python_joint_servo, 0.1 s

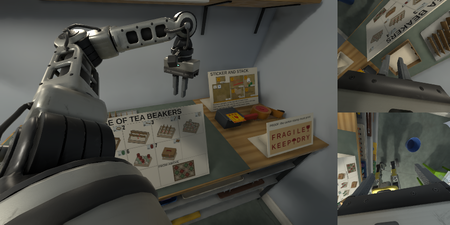R joints 140 45 -109 107 -52 98 -121, 358 -186 398, 0 0 -100, 0 -100 0, 110. L joints 138 72 -122 105 -73 100 -133, 384 374 307, 0 0 -100, -29 96 0, 22. Torso joints 436. Base. Head 52 36. Camera 94 69 523, 49 63 -59, 79 -61 0
right.servo_j([2.448, 0.789, -1.900, 1.872, -0.908, 1.706, -2.116])
right.gripper.move(0.110)
left.servo_j([2.405, 1.258, -2.133, 1.831, -1.281, 1.745, -2.318])
left.gripper.move(0.022)
torso.move(0.436)
base.move(0.000, 0.000, 0.000)
head.move(0.909, 0.636)

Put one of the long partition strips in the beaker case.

right.servo_j([2.449, 0.788, -1.899, 1.870, -0.907, 1.708, -2.117])
left.servo_j([2.404, 1.389, -2.189, 1.836, -1.384, 1.734, -2.342])
